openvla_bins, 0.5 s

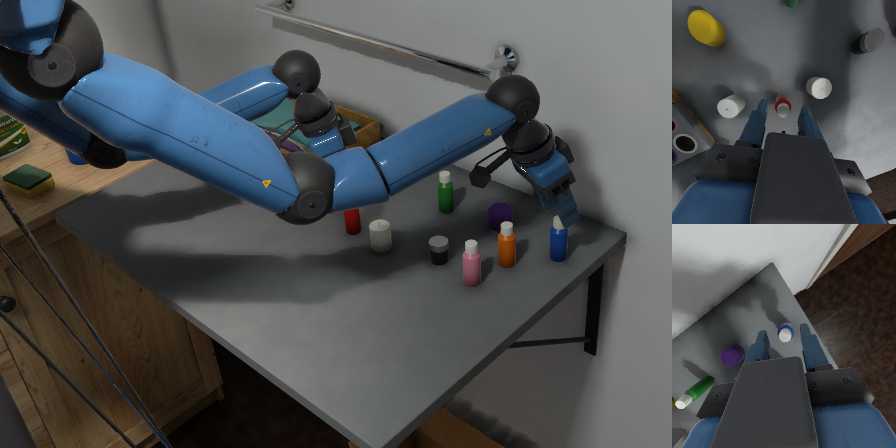R 347 -25 1283, 46 65 60, 34 50 -80, 45. L 21 -67 1412, 37 75 56, 12 56 -82, 45. Base. Camera 846, -12 -82 -57

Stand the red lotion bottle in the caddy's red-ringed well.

128 128 128 128 128 128 122 130 145 139 128 128 128 122 128 128 128
